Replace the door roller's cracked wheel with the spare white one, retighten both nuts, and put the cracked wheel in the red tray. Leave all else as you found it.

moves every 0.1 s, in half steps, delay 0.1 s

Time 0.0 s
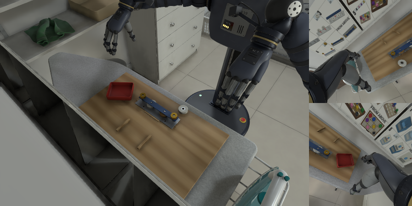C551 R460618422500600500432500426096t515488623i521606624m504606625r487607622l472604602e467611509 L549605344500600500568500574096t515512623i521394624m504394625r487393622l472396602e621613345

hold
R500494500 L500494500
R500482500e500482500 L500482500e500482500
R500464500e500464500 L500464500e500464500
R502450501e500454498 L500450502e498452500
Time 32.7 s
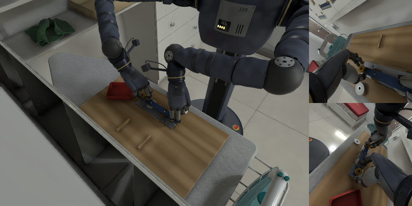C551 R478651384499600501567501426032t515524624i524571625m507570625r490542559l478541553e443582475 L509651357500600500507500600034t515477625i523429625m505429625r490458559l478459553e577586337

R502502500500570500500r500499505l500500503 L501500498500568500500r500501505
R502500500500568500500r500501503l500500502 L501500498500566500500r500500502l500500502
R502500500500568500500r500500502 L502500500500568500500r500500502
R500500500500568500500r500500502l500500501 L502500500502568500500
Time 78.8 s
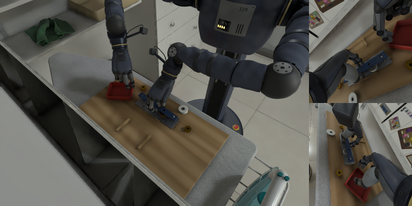C551 R466643395500600500516500401040t515520624i524574626m506574625r490540566l479539560e449584496 L493652370500600500565500576021t515470624i524435625m506435624r490460557l479460552e574592340

L500484500
L500486500
L502490501
hold
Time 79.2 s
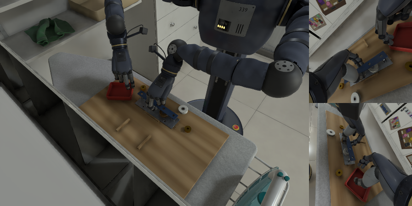C551 R466643395500600500516500401040t515520624i524574626m506574625r490540566l479539560e449584496 L493650370500600500565500576021t515470624i523435625m506435624r490458556l478459551e574591340

L500498500
hold
hold
Rt500492500i500508500m500508500 L506496492
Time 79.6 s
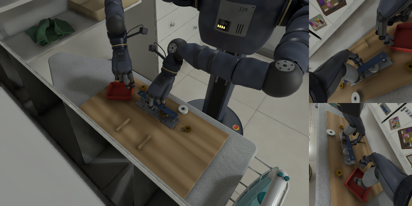C551 R466643395500600500516500401040t515520624i524574626m506574625r490540566l479539560e449584496 L493649370500600500565500576021t515470624i523435625m506435624r490458556l478459551e574591340

L512492483
L523486466
R503500497 L532484453
R510502491500502500500 L540484441e556482466
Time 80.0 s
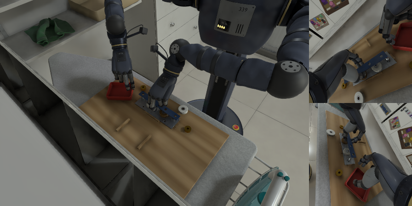C551 R466643395500600500516500401055t515512624i524582626m506582625r490540566l479539560e449584496 L497647365500600500565500576021t515470624i523435625m506435624r490458556l478459551e580590336

R523502482500504500500 L545484436e562482467
R541504466500508502500 L547486429e570484467
R558508451500512502500 L549490427
R568510441500516500500 L550494425
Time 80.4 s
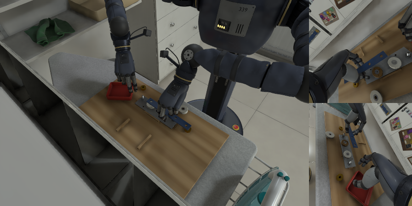C551 R472644389500600500512500401055t515512624i524582626m506582625r490540566l479539560e446585487 L506644351500600500565500576021t515470624i523435625m506435624r490458556l478459551e595587329

R573508436500516500500e480494396 L550492425
R575508433500516500500 L549492427
R575508435498516500500 L549490429
R572508440498516500500 L548492431e565488489
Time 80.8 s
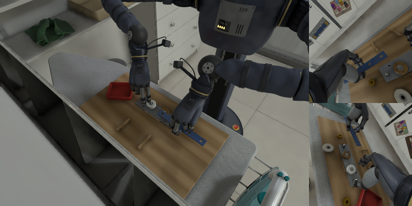C551 R485645377500600501502501400055t515512624i524582626m506582625r490540566l479539560e443584470 L515643337500600500565500576021t515470624i523435625m506435624r490458556l478459551e607586325

R565508446500516500500 L543492437
R548506458500512500500 L530494454
R531504474 L520498471
R514500489498502500500 L507498488
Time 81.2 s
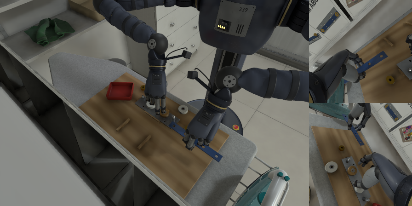C551 R499647365500600501491501400055t515512624i524582626m506582625r490540566l479539560e445587446 L525642324500600500565500576021t515470624i523435625m506435624r490458556l478459551e621584324

Lt500493498i500504500m500503500r500499499l500499500
hold
hold
R500508502 L502498500
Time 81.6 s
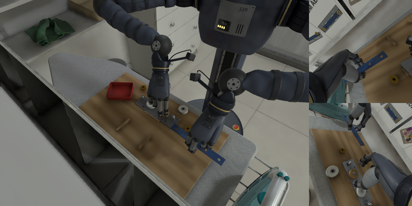C551 R500647364500600500490500400055t515512624i524582626m506582625r490540566l479539560e445587445 L525642323500600500565500576021t515470624i524435626m506434625r490457556l478458551e621584324

R502516501
R500524502
R500528502
R500528502e501512498
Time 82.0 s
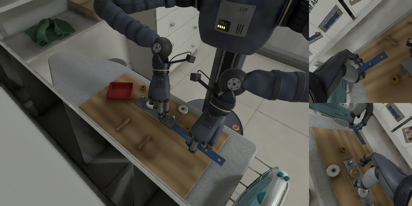C551 R501651365500600500490500400055t515512624i524582626m506582625r490540566l479539560e445590445 L526641323500600500565500576021t515470624i524435626m506435626r490457556l478458551e621584324

R500526500e501504496
R500520500e501508498
R500512500e500506500
hold
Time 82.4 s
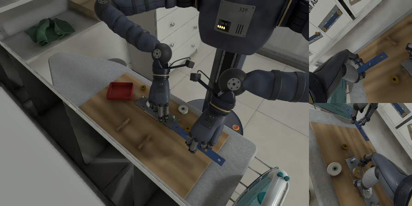C551 R501656365500600500490500400055t515512624i524582626m506582625r490540566l479539560e445591444 L526642323500600500565500576021t515470624i524435626m506435626r490457556l478458551e621584324

hold
hold
Rt500510500i500492500m500492500 Lm500504498
Rt500513500i500488500m500488500
Ri500488500m500488500
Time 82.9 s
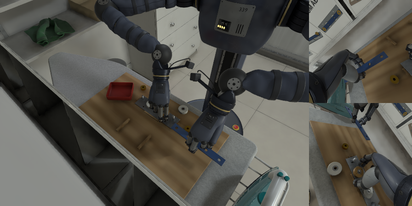C551 R501656365500600500490500400052t515514624i524580626m506581625r490540566l479539560e446591444 L526642323500600500565500576020t515470624i524435626m506435625r490457556l478458551e621584324

Rt500504499i499498499m500498499r500500499
Rt501508498i499498499m500499499r500500498l500500498
Rt501512498i499496499m500498499r500500497l501500497
Rt501510498m500496499r500500497
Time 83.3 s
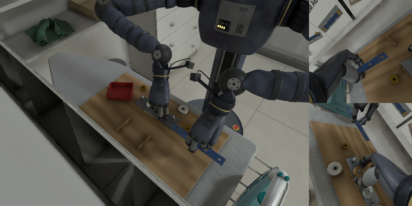C551 R501656365500600500490500400035t515523624i524573625m506573625r490540565l479539559e446591444 L525642323500600500565500576020t515470624i524435626m506435625r490457556l478458551e621584324

Rt500510498i500494499m500495499r500500497l501501497
Ri500493499m500494499r500500497
Rr500500497l500500498
R500498500t501510498r500500497l500500498
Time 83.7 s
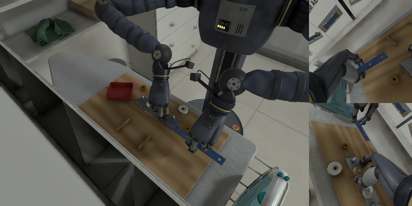C551 R501656365500600500490500400033t515524624i524572625m506572625r490540561l479540555e446591444 L525642323500600500565500576020t515470624i524435626m506435625r490457556l478458551e621584324

R500494500
R500490500t501511498i499494499r500501498l500501498
R500486502
R502480501
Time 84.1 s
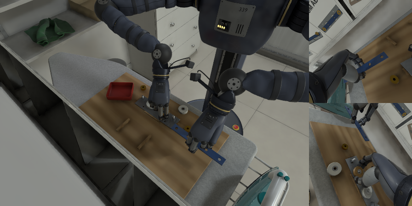C551 R501655365500600500490500400033t515523624i524572625m506572625r491540558l479540553e445590445 L525642323500600500565500576020t515470624i524435626m506435625r490457556l478458551e621584324

R502474500r499501499l500501499
R500474500
R500478500
R500486500r500501499
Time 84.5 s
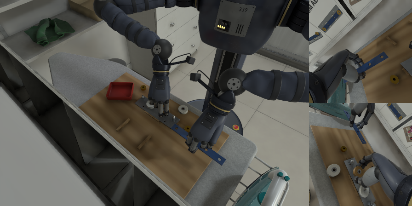C551 R501651365500600500490500400033t515523624i524572626m506572625r490541557l478541552e445588445 L526642323500600500565500576020t515470624i524435626m506435625r490457556l478458551e621584324

Lt502493498
hold
hold
R497494503500504500500
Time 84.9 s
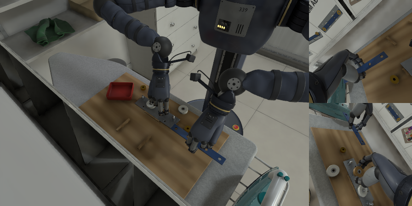C551 R501649365500600500490500400033t515523624i524572626m506572625r490542556l478541551e445587445 L525642323500600500565500576020t516470624i524435626m506435625r490457556l478458551e621584324

R490488509500508500500
R474486519500518500500
R458488530500532500500
R440492541500544500500
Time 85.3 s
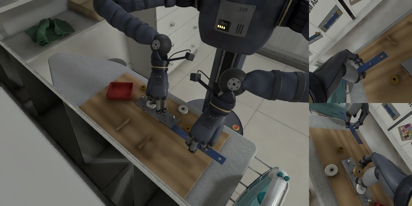C551 R498647367500600500484500401033t515523624i524572626m506572625r490542556l478541551e445587447 L526642323500600500565500576020t516470624i524435626m506435625r490457556l478458551e621584324

R429496548500550500500e492494553
R426500550500554500500
R426500550502554500500
R426500550502554500500
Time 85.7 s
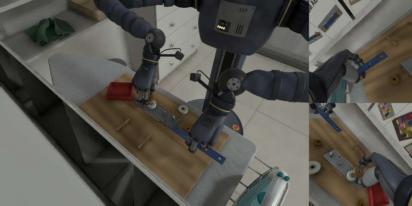C551 R482646377500600500446500416033t515524624i524572626m506572625r490542556l478541551e443587461 L525642323500600500565500576020t516470624i524435626m506435625r490457556l478458551e621585324

R426498552500554502500
R428500552500554502500e501496541 Lt500493498i500504498
R428500550502552500500e503494538
R431502547502550500500e502496536
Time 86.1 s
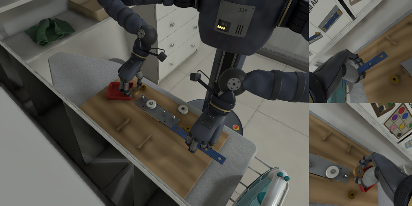C551 R466646388500600500417500444033t515524624i524572626m506572625r490542556l478541551e443586471 L525641323500600500565500576020t515471624i524436625m506435625r490457556l478458551e621584324

R440502541500544502500
R457504529500532502500
R475504516500518502500
R489502507
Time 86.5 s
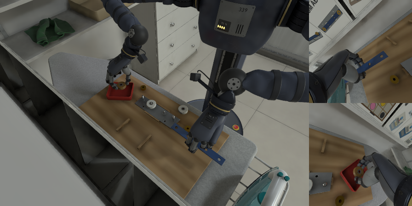C551 R455647395500600500405500467033t515524624i524572626m506572625r490542556l478541551e443586476 L525642323500600500565500576020t515471624i524436625m506435625r490457556l478458551e621584324

R497500503502502500500
hold
R502500500500500500500
hold
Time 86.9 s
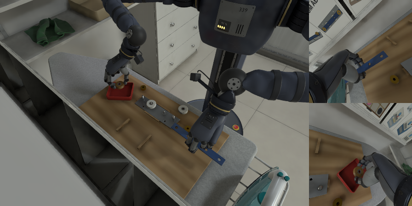C551 R454647396500600501404501471033t515524624i524572626m506572625r490542556l478541551e443587476 L526642323500600500565500576020t515471624i524436625m506435625r490457556l478458551e621584324

hold
R500508500
R500516500
R498526500
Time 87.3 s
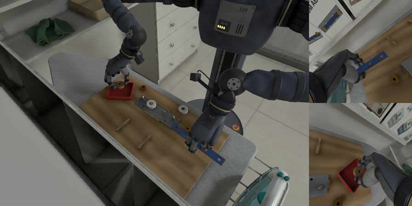C551 R454648396500600500404500471033t515524624i524572626m506572625r490542556l478541551e443587476 L526641323500600500565500576020t515471624i524436625m506435625r490457556l478458551e621584324

R499530502
R500528502
R502520500
R502518500
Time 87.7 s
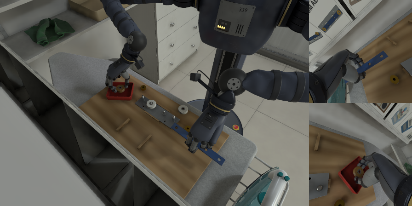C551 R454654396500600500404500471033t515524624i524572626m506572625r490542556l478541551e443589475 L525642323500600500565500576020t515471624i524436625m506435625r490457556l478458551e621584324

R500516500
R500514502
R500510502
hold
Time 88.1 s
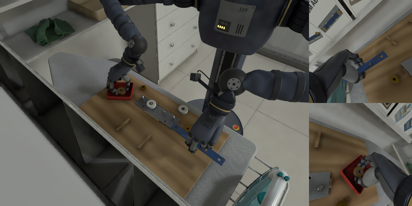C551 R454657396500600500404500471033t515524624i524572626m506572625r490542556l478541551e443590475 L525642323500600500565500576020t515471624i524436625m506435625r490457556l478458551e621584324

hold
Rt502508499i499496499m500496499r500501499 L500500500
Rt501503500i500499500m500499500r500501500
R500500500t500499500i500501500m500501500r500499500
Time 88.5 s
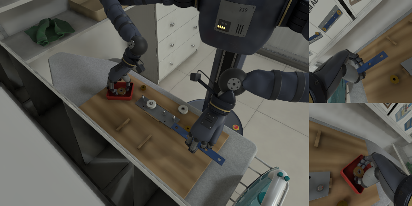C551 R454657396500600500404500471034t515523624i524572625m506571625r490543556l478541551e443590475 L526642323500600500565500576020t515471624i524436625m506435625r490457556l478458551e621585324

Rt499498500i500502500m500502500r500499500
Rt500497500i500503500m500503500
Rt500496500i500504500m500504500
Rt500495500i500505500m500504500r500499502l500499501
Ri500505500r500499506l500498505
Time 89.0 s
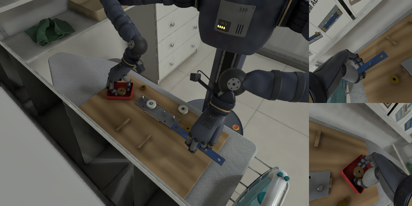C551 R454657396500600500404500471042t515519625i524576625m506576625r490542556l478541551e443590475 L526642323500600500565500576020t515471624i524436625m506435625r490457556l478458551e621585324

Rr500499505l500499504
hold
R500498500r500500502l500500502
R500490500i499501500r500500502
